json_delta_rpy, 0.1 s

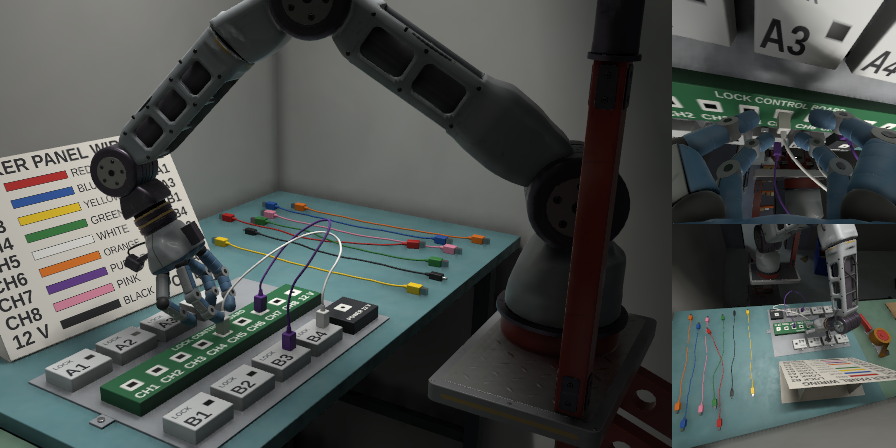R 756 190 46, -51 -13 -85, 25 -97 0, 47, tips 18 -31 131, 18 32 130, -18 19 147, -18 -20 147. Base. Camera 50 986 533, 50 -81 -31, -85 -53 1

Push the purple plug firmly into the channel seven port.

{"arm": {"position": {"x": 7.1, "y": -1.0, "z": 2.0}, "rotation": {"roll": 0.2, "pitch": -0.5, "yaw": -1.5}}}
